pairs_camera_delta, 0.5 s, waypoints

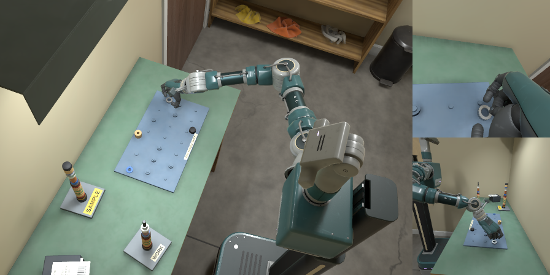R -157 -153 1593, -27 62 73, -61 -70 37, 22, tips 16 21 106, 16 73 108, 7 43 74, -10 40 66, -21 39 60. Camera 1332, 10 -52 -85

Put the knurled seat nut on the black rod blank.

position x=-1 y=-6 z=+26 rotation rx=+0.2 ry=+0.7 rz=+1.3 thumb thumb_x=+0 thumb_y=+0 thumb_z=+0 index index_x=+0 index_y=+0 index_z=+0 middle middle_x=+0 middle_y=+0 middle_z=-1 ring ring_x=+0 ring_y=+0 ring_z=-1 little little_x=+0 little_y=+0 little_z=+0
